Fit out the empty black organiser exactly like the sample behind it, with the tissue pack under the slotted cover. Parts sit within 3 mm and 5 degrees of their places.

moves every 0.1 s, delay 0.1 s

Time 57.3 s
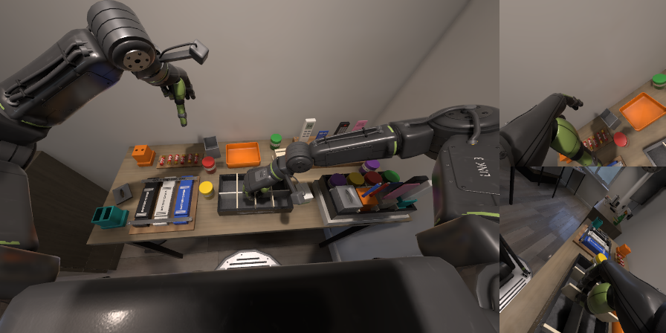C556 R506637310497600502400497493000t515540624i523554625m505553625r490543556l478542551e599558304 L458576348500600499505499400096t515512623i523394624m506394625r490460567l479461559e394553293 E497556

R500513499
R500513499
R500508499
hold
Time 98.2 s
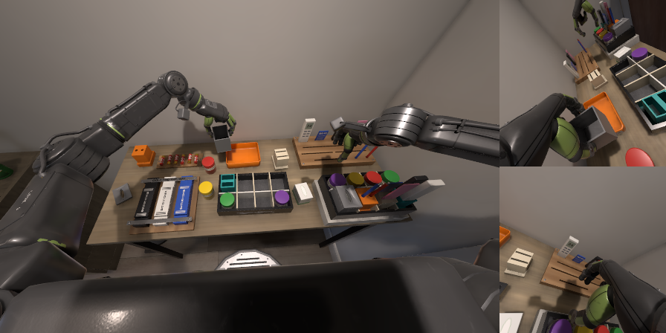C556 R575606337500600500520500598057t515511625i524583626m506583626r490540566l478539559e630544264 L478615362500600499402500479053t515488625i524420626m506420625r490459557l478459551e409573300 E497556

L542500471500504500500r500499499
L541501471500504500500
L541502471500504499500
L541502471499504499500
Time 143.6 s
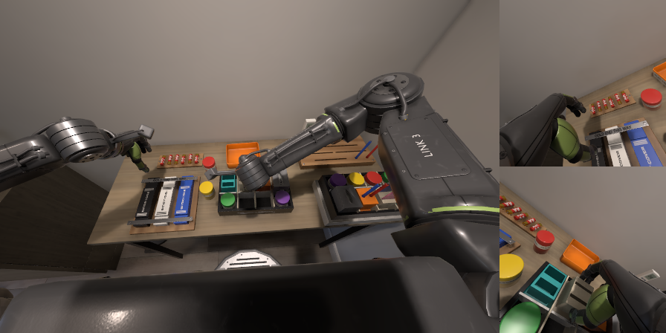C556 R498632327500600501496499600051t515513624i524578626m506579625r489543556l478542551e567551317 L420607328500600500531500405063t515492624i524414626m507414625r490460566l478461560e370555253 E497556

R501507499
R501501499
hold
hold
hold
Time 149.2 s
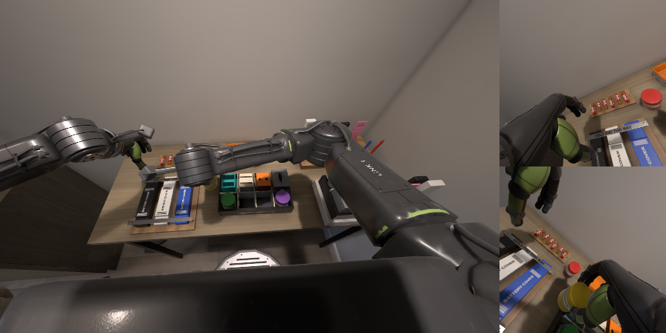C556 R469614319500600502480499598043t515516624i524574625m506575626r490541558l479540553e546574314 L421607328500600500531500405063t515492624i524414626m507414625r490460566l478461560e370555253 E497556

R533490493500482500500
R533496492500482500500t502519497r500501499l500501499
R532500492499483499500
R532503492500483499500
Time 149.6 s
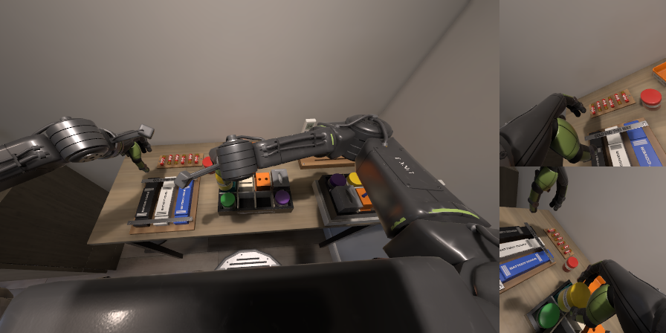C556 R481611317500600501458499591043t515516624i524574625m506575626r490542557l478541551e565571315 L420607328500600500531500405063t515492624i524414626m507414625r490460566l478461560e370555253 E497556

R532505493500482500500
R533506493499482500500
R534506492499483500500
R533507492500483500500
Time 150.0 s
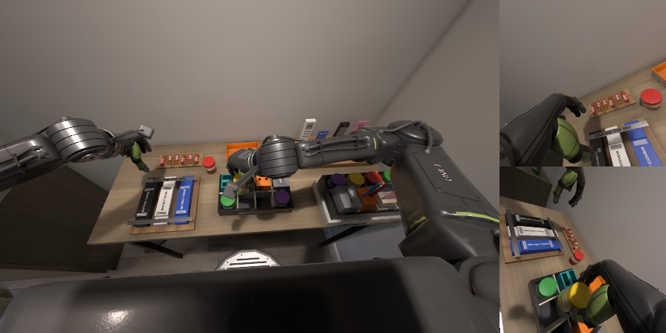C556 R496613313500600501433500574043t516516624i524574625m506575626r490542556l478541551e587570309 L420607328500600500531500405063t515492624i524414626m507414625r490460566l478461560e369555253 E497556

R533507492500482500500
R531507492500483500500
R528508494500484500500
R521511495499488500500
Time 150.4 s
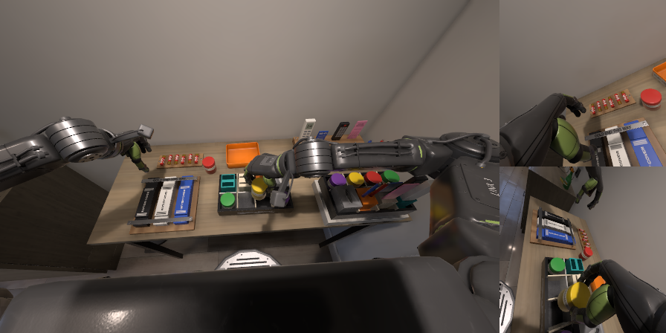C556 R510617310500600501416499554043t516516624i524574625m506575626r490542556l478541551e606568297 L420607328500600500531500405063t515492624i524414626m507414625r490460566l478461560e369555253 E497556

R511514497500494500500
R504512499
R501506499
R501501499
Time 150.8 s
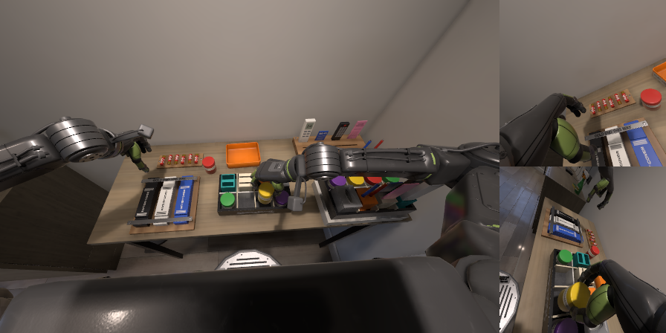C556 R514622310500600501411499546043t516516624i524574625m506575626r490542556l478541551e612568291 L420607328500600500531500405063t515492624i524414626m507414625r490460566l478461560e369555253 E497556

hold
hold
R499501499
R498504499502500500500
R499504499
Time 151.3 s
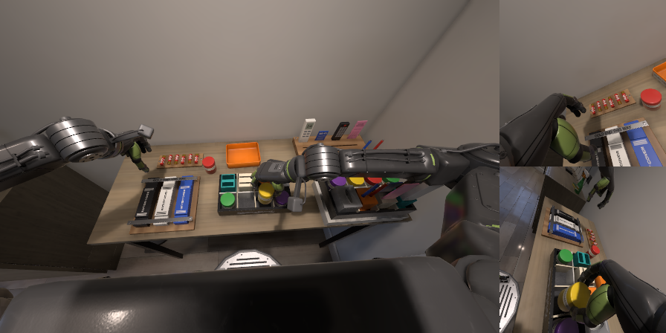C556 R514623310500600501412500547043t516516624i524574625m506575626r490542556l478541551e612569291 L420607328500600500531500405063t515492624i524414626m507414625r490460566l478461560e369555253 E497556

R500502499
R500503499
R500506499
R501509499
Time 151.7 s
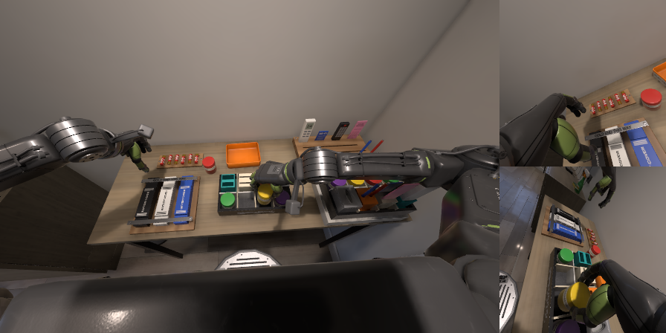C556 R514625310500600503411499547043t516516624i524574625m506575626r490542556l478541551e612571291 L420607328500600500531500405063t515492624i524414626m507414625r490460566l478461560e369555253 E497556

R501513499
R501517499
R501520499
R500518499
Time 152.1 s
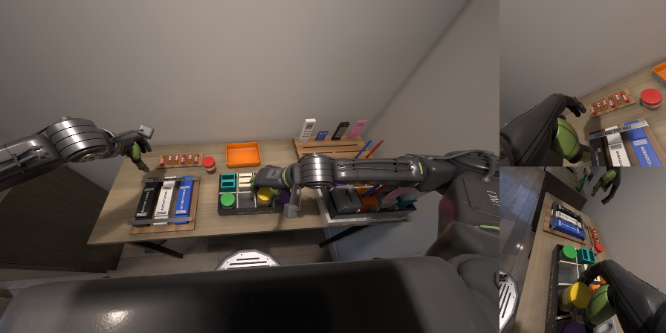C556 R514631310500600503411499547043t516516624i524574625m506575626r490542556l478541551e611574290 L420607328500600500531500405063t515492624i524414626m507414625r490460566l478461560e369555253 E497556

R500514499
R501508499
hold
hold
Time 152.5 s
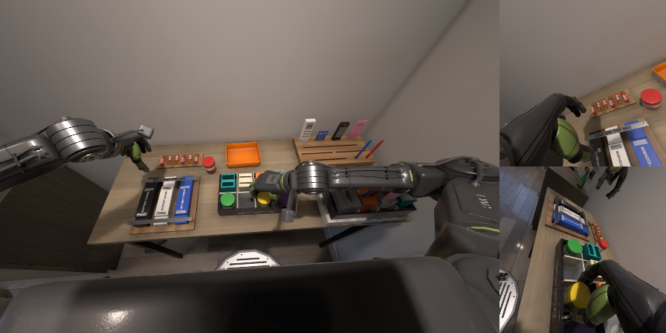C556 R514638309500600503411499546043t516516624i524574625m506575626r490542556l478541551e611577289 L420607328500600500531500405063t515492624i524414626m507414625r490460566l478461560e369555253 E497556

hold
R500498499t500510499i500495500m500495499
Rt500499500i500499500m500499500
Rt500498500i500502500m500502500
R501498499t500496500i500504500m500504500
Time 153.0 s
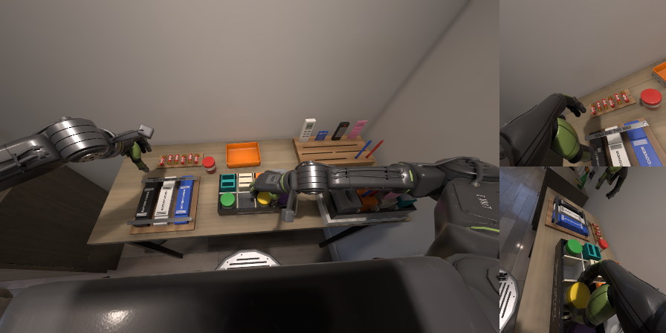C556 R514638310500600503411499546046t516514625i524574626m507575626r490542556l478541551e611577289 L420607328500600500531500405063t515492624i524414626m507414625r490460566l478461560e369555253 E497556

R501493499t500496500i500508500m500508500r500499502l500499501
R501488499r500499504l501498505e500491504
R501485499t499500500i500504500m500503500l500499504
R501484499r500499507l500499503
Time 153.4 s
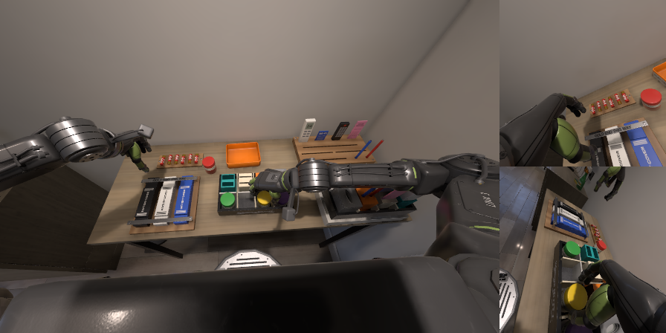C556 R514634310500600503411499547057t515510625i524582626m507582626r490541559l478540554e611575290 L420607328500600500531500405063t515492624i524414626m507414625r490460566l478461560e369555253 E497556

R500489499r500499505l500499504
Rt500501500r500499505l501499504
Rl501500504
hold
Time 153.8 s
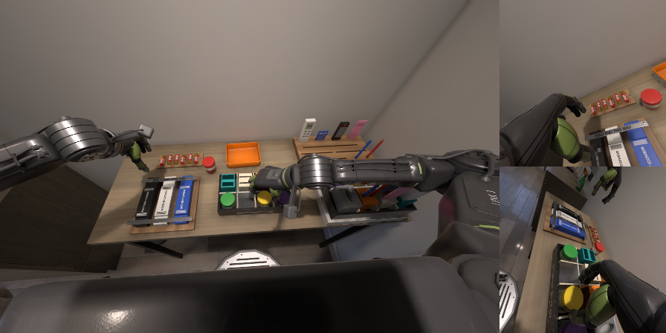C556 R514631309500600503411499547056t515512625i524582626m507582626r490540565l479539558e611573291 L420607328500600500531500405063t515492624i524414626m507414625r490460566l478461560e369555253 E497556

R499498501500499500500t500495500i499505500m500505500
R489493509500497500500
R477488517500495500500i500504500
R466490525500492500500
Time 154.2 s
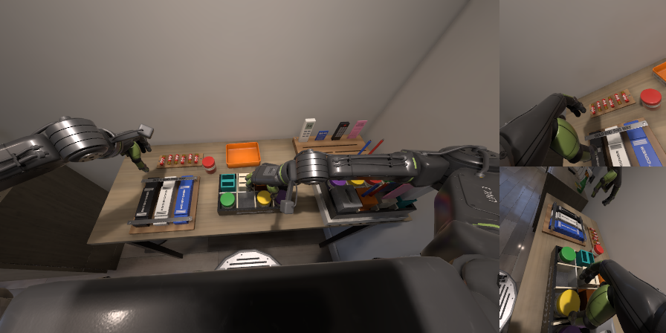C556 R510629313500600503410499544064t515508625i523586626m507586626r490540566l479539560e609573293 L420606328500600500531500405063t515492624i524414626m507414625r490460566l478461560e369555253 E497556

R460495530499490500500
R457497531499490500500
R457497531500490500500
R458497530500490500500
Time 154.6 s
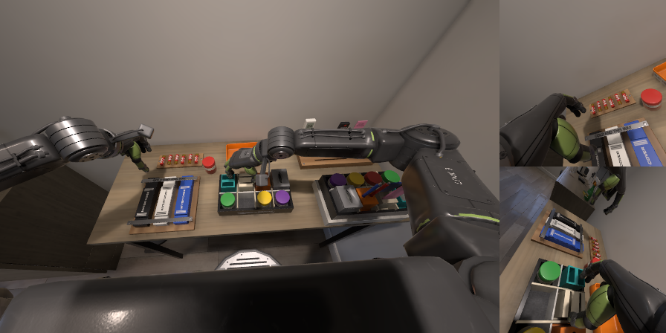C556 R492627326501600501405500530065t515507625i524587626m507587626r490540566l479539560e593570306 L420607328500600500531500405063t515492624i524414626m507414625r490460566l478461560e369555253 E497556

R458496531500490501500
R458496532500490501500
R458497532500490501500
R459498531501491500500
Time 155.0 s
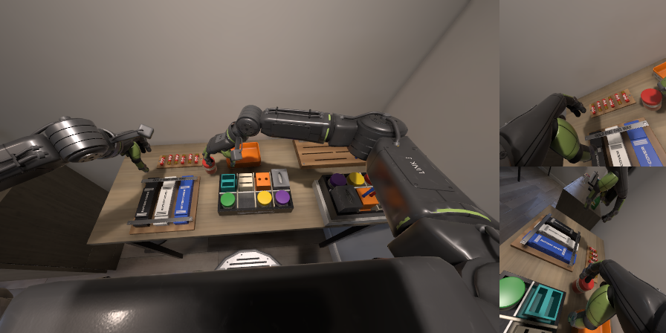C556 R473626340500600500401500515065t515507625i524587626m507587626r490540566l479539560e572570314 L420607328500600500531500405063t515492624i524414626m507414625r490460566l478461560e369555253 E497556

R464501528501492500500
R477509517500494501500
R491517507
R500512502
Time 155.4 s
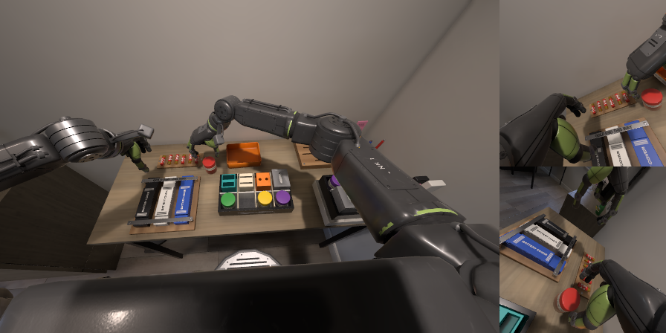C556 R460628350500600500400500504065t515507625i524587626m507587626r490540566l479539560e551572315 L421607328500600500531500405063t515492624i524414626m507414625r490460566l478461560e370555253 E497556

R502504500501500500500
hold
hold
R501507499501503501500e500501500
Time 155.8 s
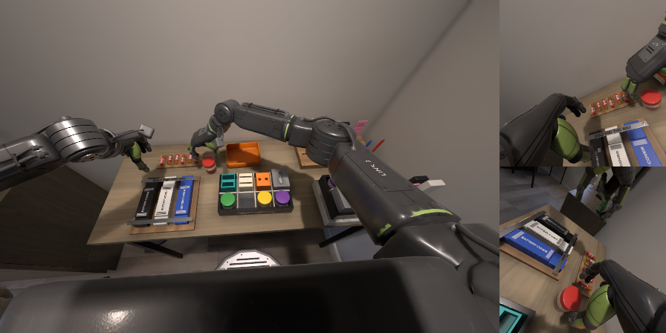C556 R459631351500600500400500504065t515507625i524587626m507587626r490540566l479539560e548574314 L421606328500600500531500405063t515492624i524414626m507414625r490460566l478461560e370555253 E497556

R501516499501505501500
R502520499501503501500
R501518498
R501511498
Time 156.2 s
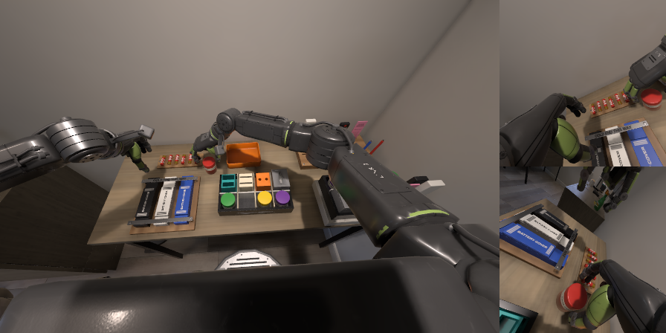C556 R459638351499600501400499508065t515507625i524587626m507587626r490540566l479539560e549577313 L420607328500600500531500405063t515492624i524414626m507414625r490460566l478461560e370555253 E497556

hold
hold
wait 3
R502498500
hold
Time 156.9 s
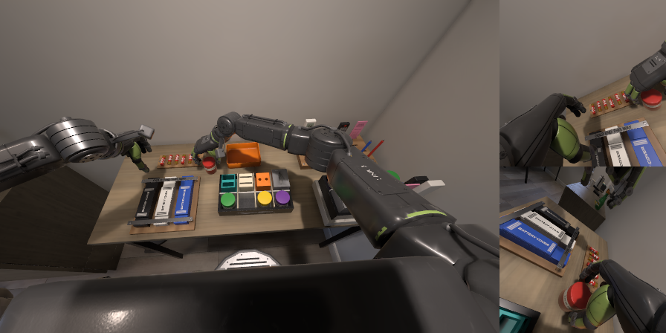C556 R459640351499600502400499508065t515507625i524587626m507587626r490540566l479539560e548579312 L420607328500600500531500405063t515492624i524414626m507414625r490460566l478461560e370555253 E497556

hold
hold
Rt500505500i500496500m500495500
hold
Ri500496500m500495500
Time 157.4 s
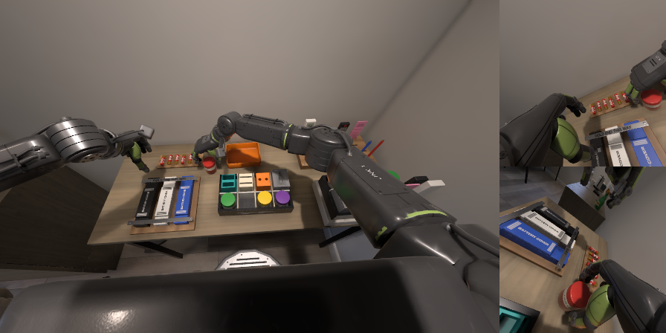C556 R460640351499600502400499508061t515509625i524585626m507585626r490540566l479539560e548578312 L421607328500600500531500405063t515492624i524414626m507414625r490460566l478461560e370555253 E497556

Rt500504500i500496500m500494500
Rt500504500i500495500m500494500
Rt500504500i500495500m500494500
Rt500504500i500495500m500494500
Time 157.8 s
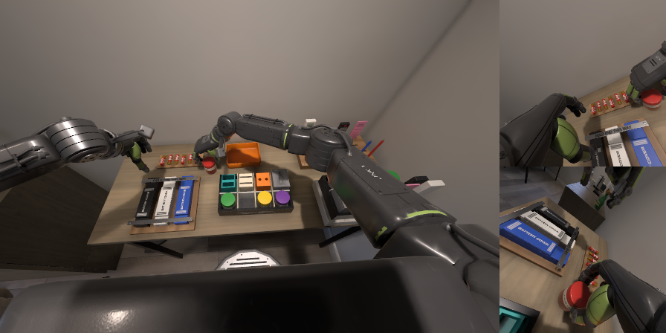C556 R460640351499600502400499508050t515514625i524580626m507578626r490540566l479539560e548578312 L420607328500600500531500405063t515492624i524414626m507414625r490460566l478461560e370555253 E497556

Rt500504500i500494500m500497500
Rt500499500i500494500m500499499
Ri500497500
Rt501507499i499497499m500495498r500500499l500500499
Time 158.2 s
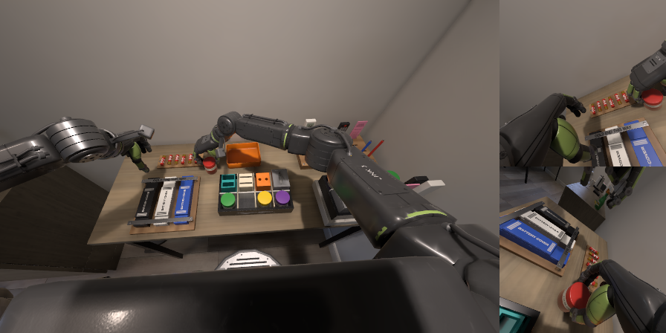C556 R460640351499600502400499508046t515514625i524574626m507575626r490540566l479539560e548578312 L421607328500600500531500405063t515492624i524414626m507414625r490460566l478461560e370555253 E497556

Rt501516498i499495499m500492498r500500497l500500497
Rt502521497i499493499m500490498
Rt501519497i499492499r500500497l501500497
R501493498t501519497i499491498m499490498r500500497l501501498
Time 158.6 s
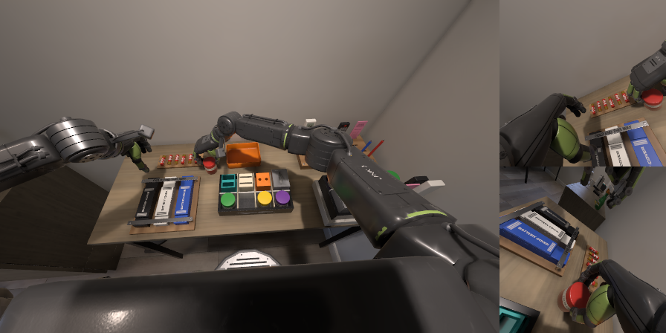C556 R460640351499600502400499508044t515516624i524574626m507574625r490540564l479539557e548578312 L421607328500600500531500405063t515492624i524414626m507414625r490460566l478461560e370555253 E497556

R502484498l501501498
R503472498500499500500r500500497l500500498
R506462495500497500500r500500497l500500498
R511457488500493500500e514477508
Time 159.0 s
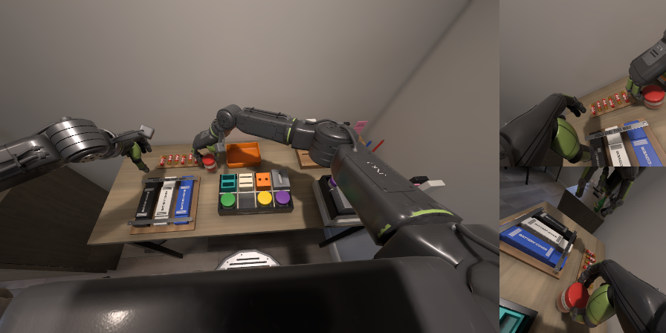C556 R460631350499600502400499507043t515516625i524574625m505573625r491540560l479540554e550575314 L421607328500600500531500405063t515492624i524414626m507414625r490460566l478461560e370555253 E497556

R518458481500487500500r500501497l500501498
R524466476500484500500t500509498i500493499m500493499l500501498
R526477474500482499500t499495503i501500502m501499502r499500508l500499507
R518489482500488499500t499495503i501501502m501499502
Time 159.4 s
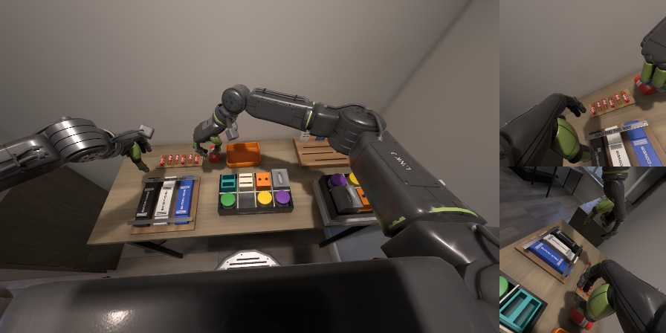C556 R468615342499600502401499488012t516536621i523563623m506562623r491541557l479541552e560567316 L421607328500600500531500405063t515492624i524414626m507414625r490460566l478461560e370555253 E497556

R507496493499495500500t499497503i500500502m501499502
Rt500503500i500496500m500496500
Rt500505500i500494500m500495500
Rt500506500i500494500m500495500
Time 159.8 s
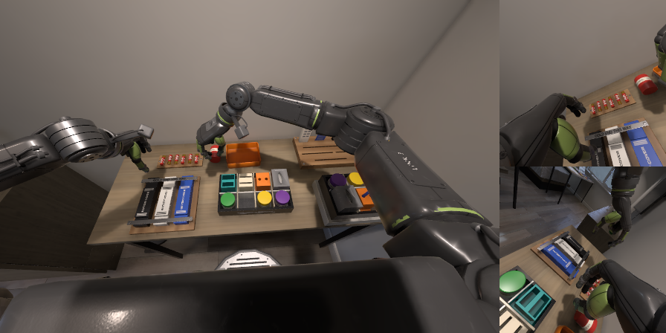C556 R471614339499600501402499480014t515532624i524562626m506560625r490540566l479539560e564567316 L420607328500600500531500405063t515492624i524414626m507414625r490460566l478461560e370555253 E497556

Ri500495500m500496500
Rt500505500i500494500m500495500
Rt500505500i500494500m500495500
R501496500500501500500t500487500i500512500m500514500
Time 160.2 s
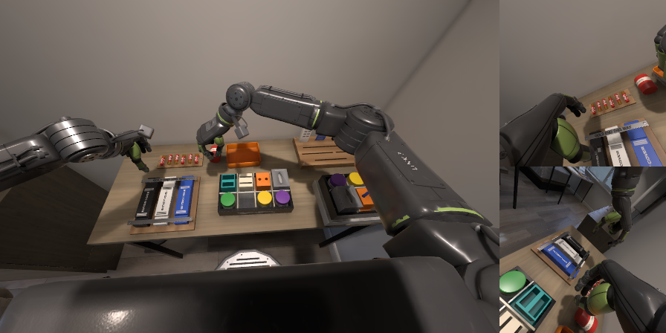C556 R471614339499600501402499480002t515538625i524556626m507554625r490540566l479539560e563567316 L420607328500600500531500405063t515492624i524414626m507414625r490460566l478461560e370555253 E497556

R501491501500503501500t500474500i501525500m500527500
R500491503499507501500t500463499i501531500m500533500
R500498506498512502500t500471499i499527499m500525500
R500504508497516503500i499517499m500517500
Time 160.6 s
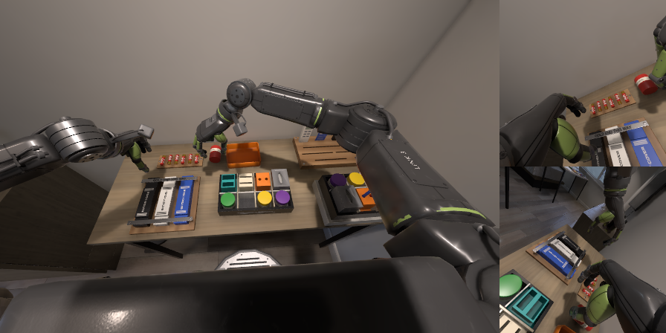C556 R471611340498600500401498488057t515510625i525581626m507582626r490540566l479539560e564566316 L420607328500600500531500405063t515492624i524414626m507414625r490460566l478461560e370555253 E497556

R501507510497518503500i499509499
R501508510497518502500
R500508510496518503500
R499508510497518503500e503501499
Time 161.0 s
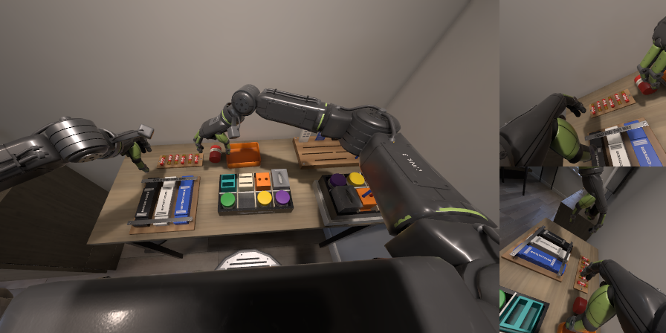C556 R470615345493600496401494515080t515499624i524594625m507594626r490540566l479539560e567567315 L420607328500600500531500405063t515492624i524414626m507414625r490460566l478461560e369555253 E497556

R500508509497519502500e502499500
R500508510497519503500e501501500
R501509510497518503500
R501508510497518503500
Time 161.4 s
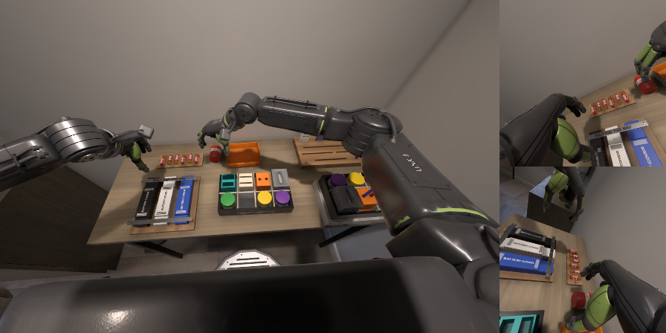C556 R469619349488599494408492539081t515499624i524594625m507594626r490540566l479539560e568568315 L420607328500600500531500405063t515492624i524414626m507414625r490460566l478461560e370555253 E497556

R500508509497519503500
R499507509497519503500
R499507509496519503500
R500508510496519503500
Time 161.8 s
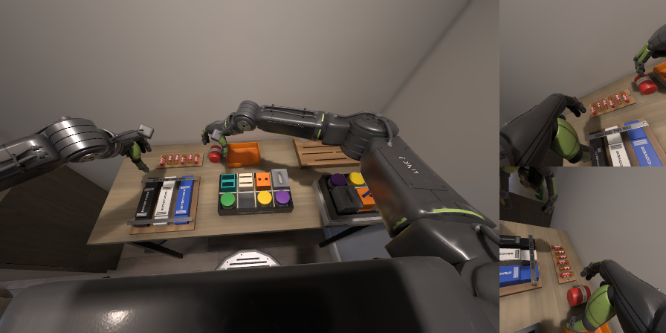C556 R469622354482598493423490563081t515499624i524594625m507594626r490540566l479539560e568570314 L420607328500600500531500405063t515492624i524414626m507414625r490460566l478461560e369555253 E497556

R501508510497519503500
R501508510497518503500
R500508509497518502500
R500508509497519502500
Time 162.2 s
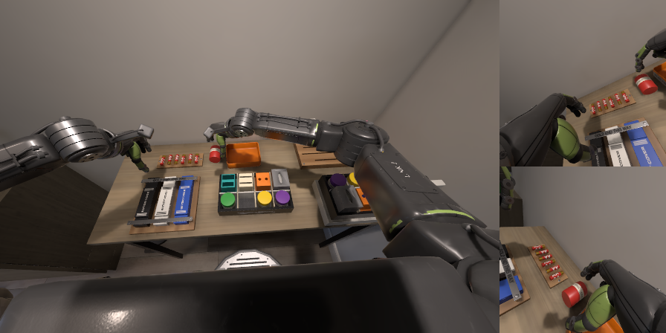C556 R468627359475597494448492585081t515499624i524594625m507594626r490540566l479539560e566575313 L420607328500600500531500405063t515492624i524414626m507414625r490460566l478461560e369555253 E497556

R500508509497519503500
R500508509497519503500e488508498
R500508510497519503500
R500508509497517503500
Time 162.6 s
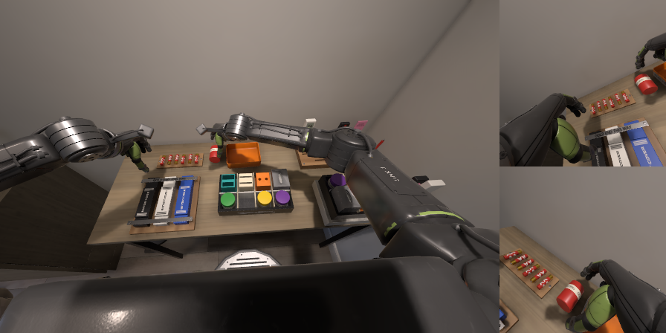C556 R468631364470595497474495597081t515499624i524594625m507594626r490540566l479539560e562580312 L420607328500600500531500405063t515492624i524414626m507414625r490460566l478461560e370555253 E497556

R500509508497516502500
R500510506497513502500
R500513504498509501500
R501511502500505501500
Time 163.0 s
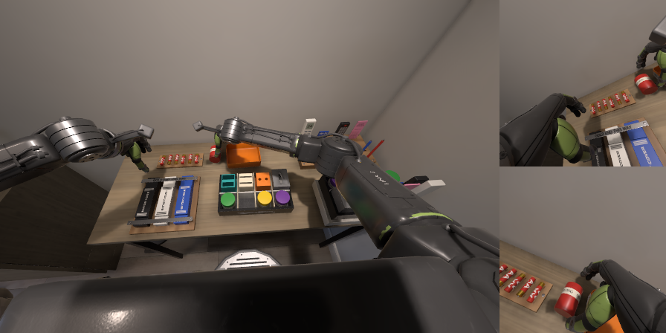C556 R467636368466594499496499600081t515499624i524594625m507594626r490540566l479539560e556584311 L420607328500600500531500405063t515492624i524414626m507414625r490460566l478461560e370555253 E497556

hold
R502500499
R501499499
hold
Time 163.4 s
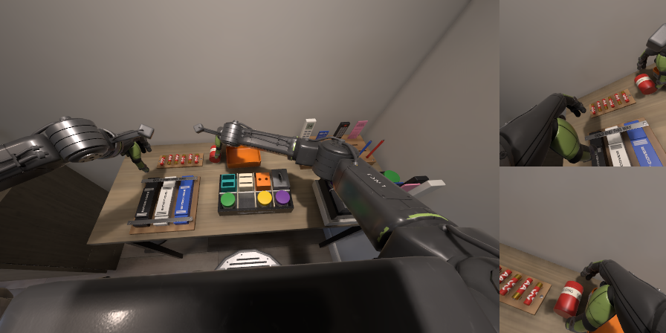C556 R467638368465594501499499600081t515499624i524594625m507594626r490540566l479539560e555586310 L420607328500600500531500405063t515492624i524414626m507414625r490460566l478461560e370555253 E497556

R499504498
R496512497500500499500
R494517497
R494516498
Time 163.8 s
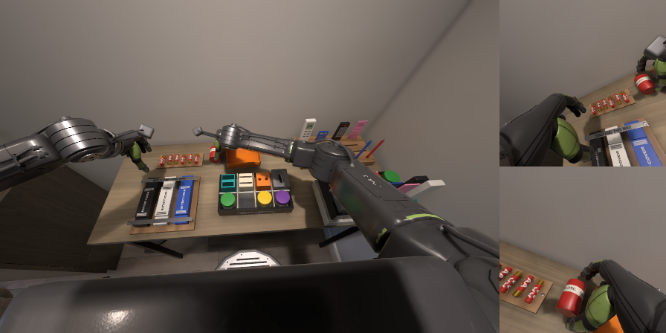C556 R466642368466594500499499600081t515499624i524594625m507594626r490540566l479539560e553587309 L420607328500600500531500405063t515492624i524414626m507414625r490460566l478461560e370555253 E497556

R495513499e489503498
R496512499e491502498
R498508499
hold
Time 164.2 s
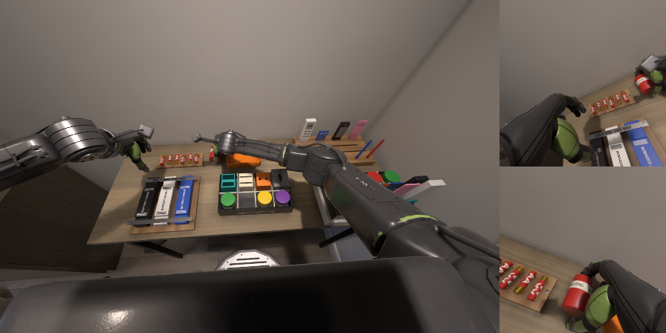C556 R464648368466594501499499600081t515499624i524594625m507594626r490540566l479539560e549589308 L420606328500600500531500405063t515492624i524414626m507414625r490460566l478461560e370555253 E497556

hold
R501499499
hold
Rt500507500i500494500m500496499
hold
Rt500506500i500494500m500495500
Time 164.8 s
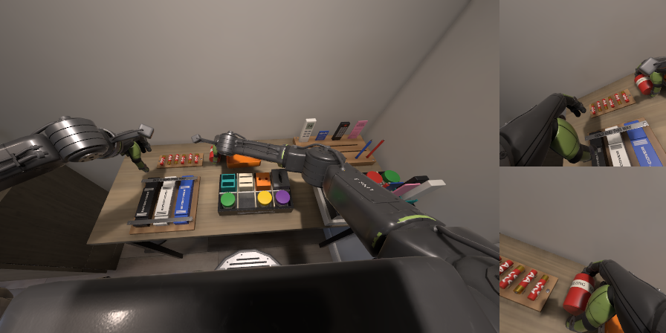C556 R463649368466594501499499600075t515502624i524591625m507592625r490540566l479539560e548589307 L421606328500600500531500405063t515492624i524414626m507414625r490460566l478461560e370554253 E497556

Rt500506500i500494500m500495500
Rt500506500i500494500m500495500
Rt500506500i500494500m500495500
Rt500500501i500500501m500495500
